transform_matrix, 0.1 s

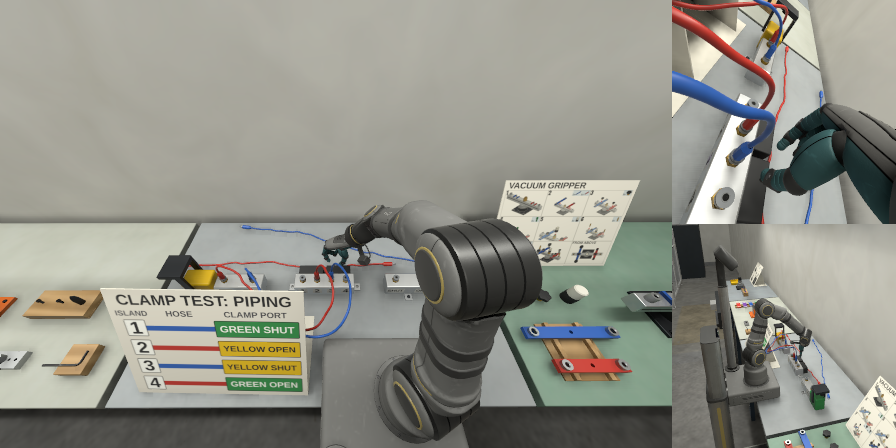R 381 160 118, -10 2 -99, 36 93 -2, 16, tips 13 19 104, 13 59 105, 5 36 62. Base. Camera 18 159 700, 66 0 -75, -1 -100 0
matrix: -0.926 0.364 -0.102 0.381 0.364 0.931 0.019 0.160 0.102 -0.019 -0.995 0.118; gripper: 0.016; thumb: 0.013 0.019 0.104; index: 0.013 0.059 0.105; middle: 0.005 0.036 0.062
base: 0.000 0.000 0.000

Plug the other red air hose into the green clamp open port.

matrix: -0.926 0.364 -0.102 0.382 0.364 0.931 0.019 0.159 0.102 -0.020 -0.995 0.120; gripper: 0.015; thumb: 0.013 0.020 0.104
